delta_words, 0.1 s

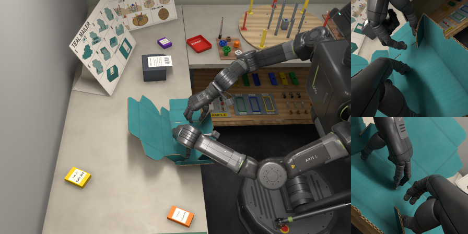R 112 1109 967, -6 100 -2, -96 -6 -27, 27, tips 14 26 125, 24 68 125, 6 68 125, -10 40 66, -22 39 60. L 68 1147 860, -2 100 2, 12 2 -99, 96, tips 16 8 123, 24 -104 125, 6 -105 126, -10 -40 66, -21 -39 59. Base. Camera 1922, 2 75 66, 100 -2 0

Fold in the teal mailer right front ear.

R right 9 down 6 near 12 tipaway 1 tipright 2 close 1t502501499i500500500m500500501r499500500l500500500 L right 1 down 13 near 2 tipnear 2 tipright 1 close 1t501497501i500501500m498497501r500500500l501500500 B500500500
